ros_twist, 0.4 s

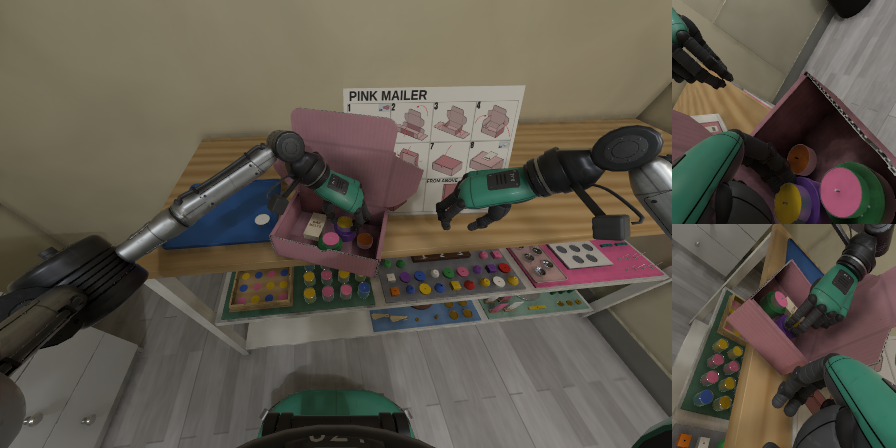R 434 -247 107, 20 -5 -98, 25 97 0, 31, tips 15 24 124, 24 70 126, 7 70 126, -10 40 66, -22 39 60. L 488 -21 50, 21 -6 -98, 26 97 0, 31, tips 15 -22 124, 23 -68 125, 6 -68 126, -10 -43 56, -22 -42 51. Base. Head 0 41. Camera 139 0 440, 66 0 -75, 0 -100 0

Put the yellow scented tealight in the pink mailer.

right_twist: {linear: {x: 0.000, y: 0.000, z: 0.000}, angular: {x: 0.00, y: 0.00, z: 0.00}}
right_gripper: {position: 0.031}
right_thumb: {thumb_x: 0.000, thumb_y: 0.000, thumb_z: 0.000}
right_index: {index_x: 0.000, index_y: 0.000, index_z: 0.000}
right_middle: {middle_x: 0.000, middle_y: 0.000, middle_z: 0.000}
right_ring: {ring_x: 0.000, ring_y: 0.000, ring_z: 0.000}
right_little: {little_x: 0.000, little_y: 0.000, little_z: 0.000}
left_twist: {linear: {x: 0.000, y: -0.001, z: -0.001}, angular: {x: 0.00, y: 0.00, z: 0.00}}
left_gripper: {position: 0.036}
left_thumb: {thumb_x: 0.000, thumb_y: 0.030, thumb_z: 0.004}
left_index: {index_x: 0.002, index_y: -0.018, index_z: 0.002}
left_middle: {middle_x: 0.000, middle_y: -0.020, middle_z: 0.004}
left_ring: {ring_x: 0.000, ring_y: 0.000, ring_z: 0.000}
left_little: {little_x: 0.000, little_y: 0.000, little_z: 0.000}
cmd_vel: {linear: {x: 0.000, y: 0.000}, angular: {z: 0.000}}
head: {pan: 0.00, tilt: 0.00}
